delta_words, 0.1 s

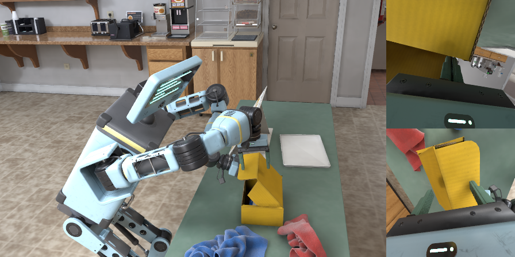R 204 746 1318, 12 99 -2, -98 12 18, 85. L 233 849 1440, 94 32 -14, 13 4 99, 2. Base. Camera 952, -2 40 92, 100 5 0

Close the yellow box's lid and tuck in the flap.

R right 8 down 22 near 1 tipleft 1 close 10 L up 2 tipaway 0 open 1 B500500500
